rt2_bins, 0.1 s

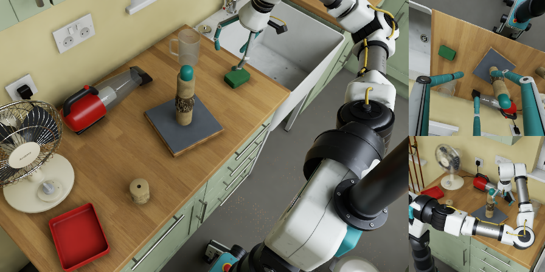R 441 -356 307, 25 2 -97, 22 97 8, 78, tips 0 -43 198, 40 23 200, -40 23 200. Camera 82 339 995, 28 -48 -83, -78 -61 9

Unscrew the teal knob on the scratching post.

0 138 143 127 127 125 124 169 128 128 128 125 126 119 131 126 119
